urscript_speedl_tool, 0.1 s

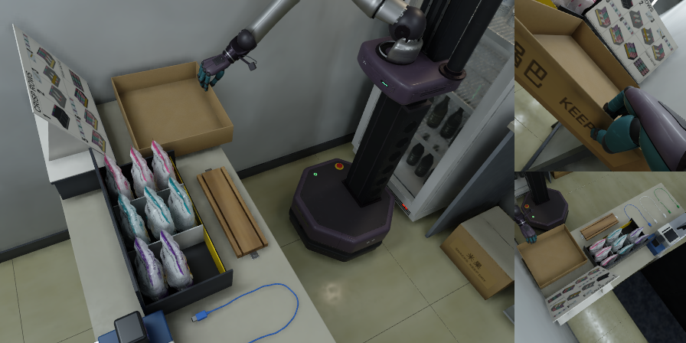R -115 998 1223, -33 94 -3, -76 -29 -58, 0, tips 16 38 124, 21 52 126, 5 50 125, -12 50 121, -27 49 109. Base. Camera 1896, 6 77 63, 100 -8 0

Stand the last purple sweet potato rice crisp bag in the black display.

speedl(in_tool([-0.008, 0.019, 0.011, 0.02, -0.05, -0.09]), a=5)
rq_move(255)
set_thumb([0.000, 0.000, 0.000])
set_index([0.000, 0.000, 0.000])
set_middle([0.000, 0.000, 0.000])
set_ring([0.000, 0.000, 0.000])
set_little([0.000, 0.000, 0.000])
set_base([0.000, 0.000, 0.00])
